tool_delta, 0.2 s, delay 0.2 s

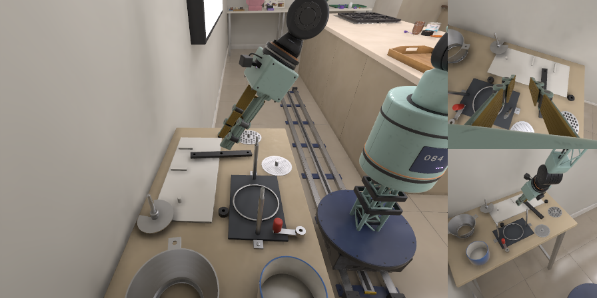R 2 364 544, -52 85 -7, -12 1 99, 42. Camera 527, -1 60 80, 100 2 0

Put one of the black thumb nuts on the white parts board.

R485401531500507505500
